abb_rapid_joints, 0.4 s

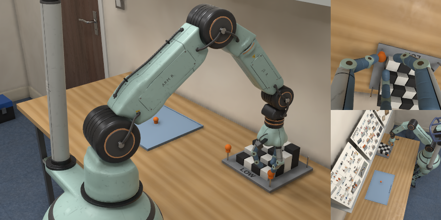R joints 10 41 96 1 39 -84, 514 -93 97, -2 1 -100, 30 96 0, 35, tips 0 -25 146, 23 13 147, -22 13 147. Torso joints 315. Base. Camera -469 -856 897, 53 72 -44, 80 -60 -3
MoveAbsJ [10.1,41.2,96.4,1.4,39.1,-84.0], vmax, fine, tool0;
g_MoveTo 35.2;
Set_thumb [0.0,-25.3,146.2];
Set_index [22.6,12.6,146.8];
Set_middle [-22.2,12.9,146.6];
Set_torso [315.4];
Set_base [0.0,0.0,0.0];

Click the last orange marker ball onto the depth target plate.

MoveAbsJ [0.3,37.1,100.7,1.5,37.2,-73.1], vmax, fine, tool0;
g_MoveTo 34.8;
Set_thumb [0.0,-24.9,146.0];
Set_index [22.5,12.4,146.9];
Set_middle [-22.1,12.4,146.0];
Set_base [0.0,0.3,0.0];
